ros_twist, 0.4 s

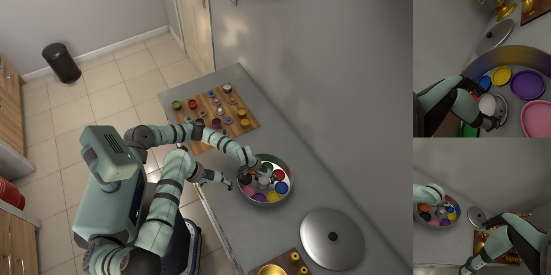R 404 21 367, 0 0 -100, 100 0 0, 81, tips 13 -10 103, 18 89 104, 3 90 105. L 601 200 44, 0 0 -100, -99 15 0, 57, tips 13 -4 105, 18 -74 105, 3 -73 105. Base. Camera 489 -365 1232, -12 55 -82, 99 8 -9

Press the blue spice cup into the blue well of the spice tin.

right_twist: {linear: {x: 0.000, y: 0.000, z: 0.000}, angular: {x: 0.00, y: 0.00, z: 0.00}}
right_gripper: {position: 0.081}
right_thumb: {thumb_x: 0.000, thumb_y: 0.000, thumb_z: 0.000}
right_index: {index_x: 0.000, index_y: 0.000, index_z: 0.000}
right_middle: {middle_x: 0.000, middle_y: 0.000, middle_z: 0.000}
left_twist: {linear: {x: -0.012, y: 0.040, z: 0.140}, angular: {x: -0.01, y: 0.00, z: 0.09}}
left_gripper: {position: 0.064}
left_thumb: {thumb_x: -0.001, thumb_y: 0.008, thumb_z: 0.000}
left_index: {index_x: 0.000, index_y: -0.009, index_z: 0.000}
left_middle: {middle_x: 0.000, middle_y: -0.009, middle_z: 0.000}
cmd_vel: {linear: {x: 0.000, y: 0.000}, angular: {z: 0.000}}
